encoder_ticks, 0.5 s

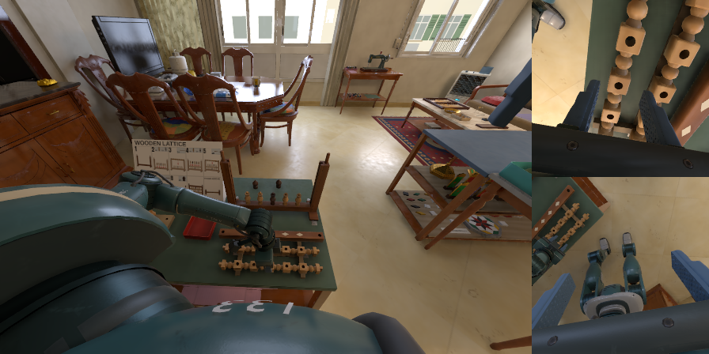R joints 152 27 -121 89 -38 97 -131, 393 -138 590, 0 0 -100, 0 -100 0, 110. L joints 47 52 -85 118 -129 70 8, 334 173 73, 6 -10 -99, 88 48 1, 46. Torso joints 484. Base. Head 31 41. Camera 102 44 661, 65 39 -65, 52 -86 0
3780,2355,672,3057,1620,3152,562,110,2583,2634,1076,3387,579,2849,2142,46,484,0,0,2048,2401,2509

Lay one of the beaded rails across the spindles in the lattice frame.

3780,2356,671,3059,1619,3150,563,110,2559,2601,1047,3315,552,2789,2133,46,485,0,0,2048,2400,2509
